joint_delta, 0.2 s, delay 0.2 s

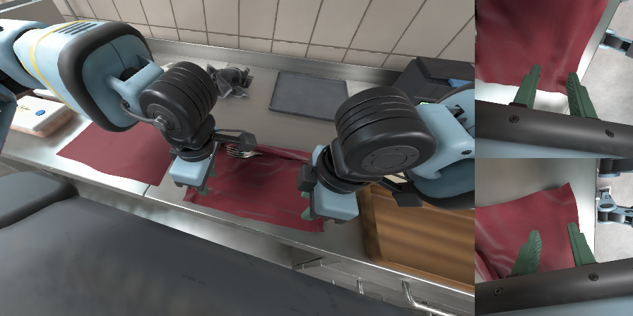R joints 118 29 -83 127 93 -95 4, 358 -77 53, 0 1 -100, -100 -9 0, 36. L joints 130 41 -95 135 -83 85 8, 345 140 53, 0 0 -100, -100 -7 0, 35. Torso joints 381. Base. Head 17 54. Camera 193 22 393, 56 17 -81, 30 -95 0

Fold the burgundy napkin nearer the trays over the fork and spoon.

R473502477511459514507500 L470494479508454486515500 B500500500
